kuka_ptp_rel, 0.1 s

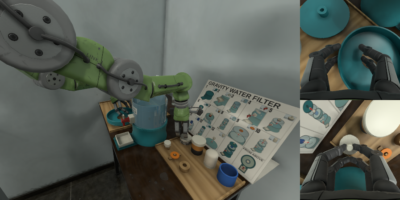R joints -6 29 16 36 145 93 -52, 621 -170 51, 7 -12 -99, -85 -52 0, 9, tips 18 -13 145, 18 12 145, -18 4 143, -18 -6 143. L joints 21 4 20 57 66 -92 30, 543 215 34, 32 -52 -79, -85 -52 0, 41, tips 18 28 145, 18 -29 146, -18 -34 146, -18 38 147. Torso joints 786. Base. Camera 160 -473 471, 58 70 -42, 77 -64 1

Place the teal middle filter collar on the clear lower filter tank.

R: GRIP(0.0)
L: GRIP(0.0)
